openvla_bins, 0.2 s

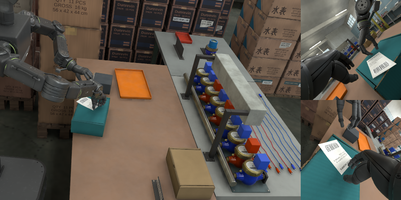R -292 31 1871, -18 81 55, 25 -51 83, 26, tips 13 20 105, 18 59 105, 4 59 105, -11 59 102, -23 61 92. L -354 -90 1951, 35 87 35, -85 14 50, 22, tips 13 -22 105, 18 -56 106, 3 -57 105, -11 -57 102, -23 -59 92. Base. Camera 2053, 18 -81 -55

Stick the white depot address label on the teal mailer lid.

121 127 127 128 128 128 83 128 128 128 128 128 128 128 128 128 128 128 128 128 128 128 130 122 136 129 127 136 71 128 128 128 128 128 128 128 128 128 128 128 128 128 128 128 128 128 128
